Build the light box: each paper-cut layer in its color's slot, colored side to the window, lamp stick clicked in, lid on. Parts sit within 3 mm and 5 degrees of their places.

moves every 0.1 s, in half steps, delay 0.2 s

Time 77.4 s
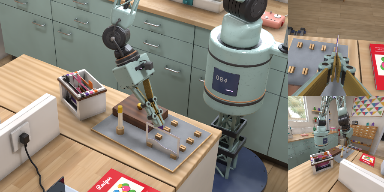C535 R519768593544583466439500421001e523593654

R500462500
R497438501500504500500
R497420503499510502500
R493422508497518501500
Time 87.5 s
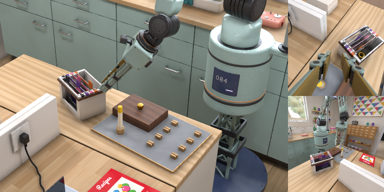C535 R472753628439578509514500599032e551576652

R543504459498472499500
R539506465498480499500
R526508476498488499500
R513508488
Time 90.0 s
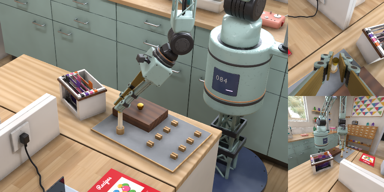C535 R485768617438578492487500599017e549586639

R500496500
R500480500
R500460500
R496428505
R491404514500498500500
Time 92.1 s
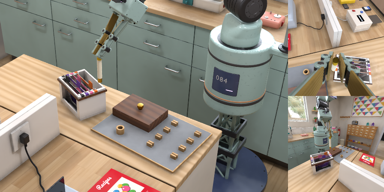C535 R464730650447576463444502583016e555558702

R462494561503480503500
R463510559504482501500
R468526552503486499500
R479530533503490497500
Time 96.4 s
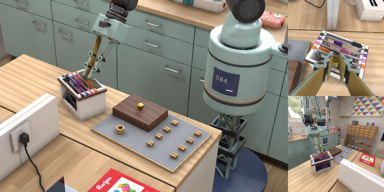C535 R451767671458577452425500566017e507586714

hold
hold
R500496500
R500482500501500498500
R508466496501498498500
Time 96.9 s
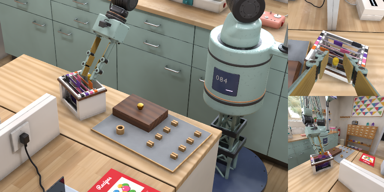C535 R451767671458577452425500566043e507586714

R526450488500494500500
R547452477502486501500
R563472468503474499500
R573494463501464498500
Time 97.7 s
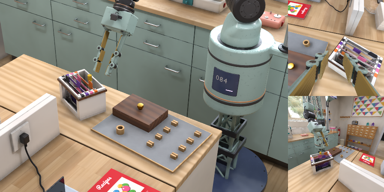C535 R468757663471578445411499546044e520576712

R576516462500458496500
R576518462501458496500
R576520462501460498500
R573526465501462498500
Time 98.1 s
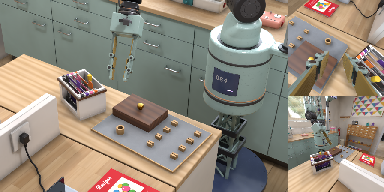C535 R483760655487579440402499519043e518577709

R568530468499468497500
R555532474499476497500
R534530483499486497500
R515522493
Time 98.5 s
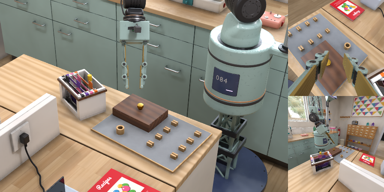C535 R497764649501580440400499496043e515581702

R504512500499498497500
hold
hold
hold
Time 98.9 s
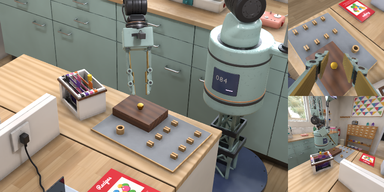C535 R503769645507580440401500488044e511585699

R500518500
R500536500
R499554497
R500556500
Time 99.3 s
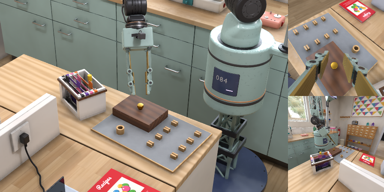C535 R503770646508580440401500487043e509586699

R500552500
R500542500
R500526500
R500514500
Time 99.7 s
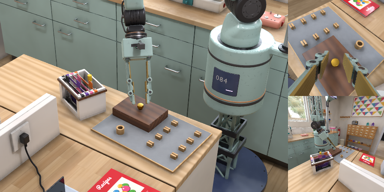C535 R503782645508579440401501487043e499597697

hold
R500502500502500501500
hold
hold
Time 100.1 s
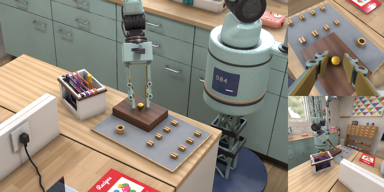C535 R503786645508579440401500487043e495601696

hold
hold
R500500500500500500460
R500500500500500500460
R500500500500500500460
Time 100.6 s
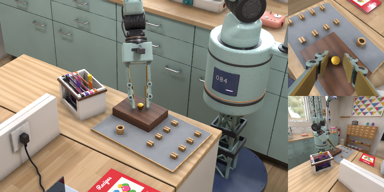C535 R503786645508580440401500487044e496600695

R500500500500500500468
hold
hold
R500496500
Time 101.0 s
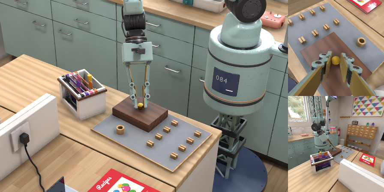C535 R503786645508580440401500487024e496600695

R500482500
R499458502
R497426501500502500500
R495402502500506500500
R488390504500508500500
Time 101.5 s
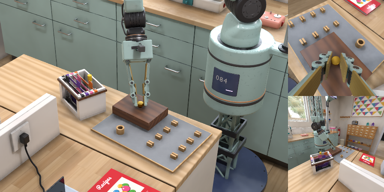C535 R503783645508580440401500487024e499596696

R481388506498510499500
R469392510498512499500
R454400515498512499500
R434414522498512499500
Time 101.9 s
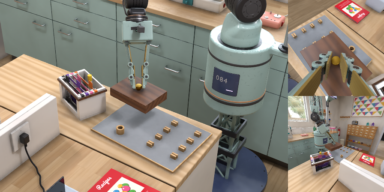C535 R501763646504580441400500492024e521576702

R416434526496512500500
R401462531497512501500
R393488535497514501500
R390510536499514502500
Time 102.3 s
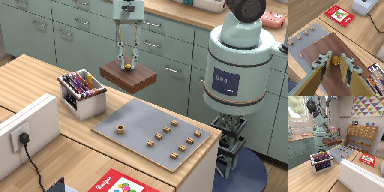C535 R488741650499580440400501502024e537566710

R390520536499514504500
R391526534499516504500
R396530534500516504500
R407530531500512504500
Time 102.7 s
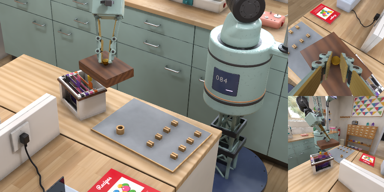C535 R466741658495580440401502510024e527571715

R424526525500508504500
R449522517
R471516508501504503500
R489510502
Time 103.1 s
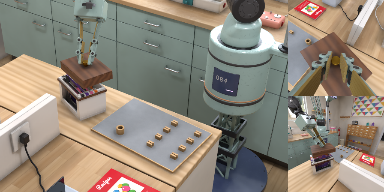C535 R446747664491579440401502517024e515579718

hold
hold
hold
R500510500
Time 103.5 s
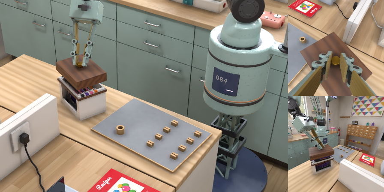C535 R442749666489579440402500519024e513581719

R500520500
R500532500
R499538502
R499534502
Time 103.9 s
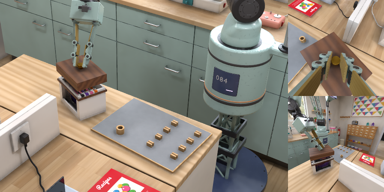C535 R442751666489580440402500519024e511582719

R500526500
R502518501
R500514500
R502510501
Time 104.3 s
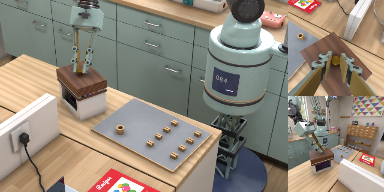C535 R442758666489579440402501519024e506587719

hold
R500504500
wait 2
R500500500
hold
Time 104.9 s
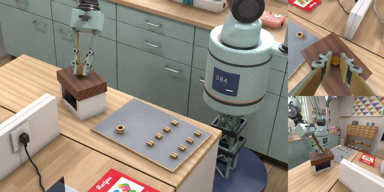C535 R442760666489579440402500519024e505588719

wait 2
R500500500500500500540
R500500500500500500540
R500500500500500500540
R500500500500500500540
R500500500500500500540
R500500500500500500540
R500500500500500500534
hold
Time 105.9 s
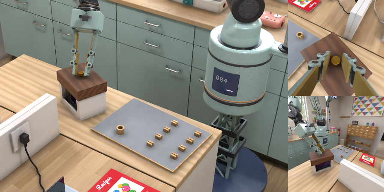C535 R442760666489579440402500519043e505588719

hold
hold
R500496500
R500488500
R502472501
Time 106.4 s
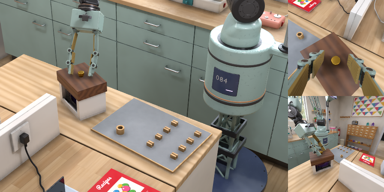C535 R442760666489579440402500519070e505588719

R500448504
R501428509
R504420517
R504420523
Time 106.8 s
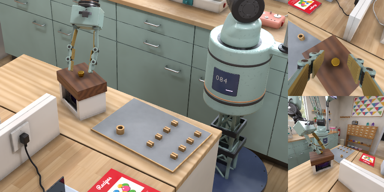C535 R443756666489579440402500519070e509584719

R504420529
R504424529
R505428526
R504440523
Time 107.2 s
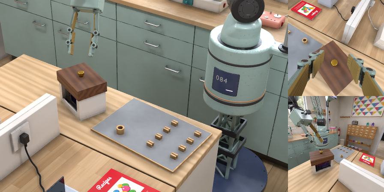C535 R443739670488580441402500519070e522574722

R504458518
R501478509
R499492502
hold
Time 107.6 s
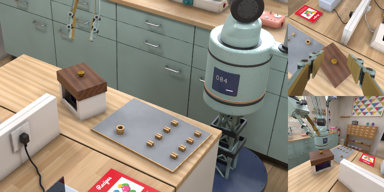C535 R444724676488580441402500519070e532568725

hold
hold
hold
hold
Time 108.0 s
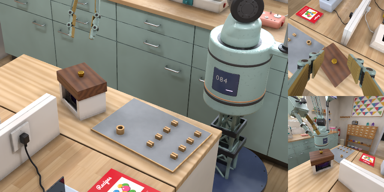C535 R444723676489580440402500519070e532568725

hold
hold
hold
hold
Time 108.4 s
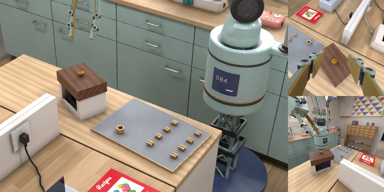C535 R444723676489579440402500519070e532568725

hold
hold
hold
hold
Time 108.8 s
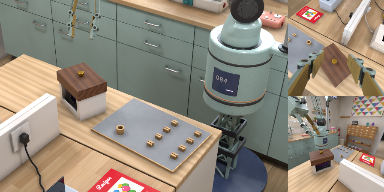C535 R444723676489579440402500519070e532568725

done
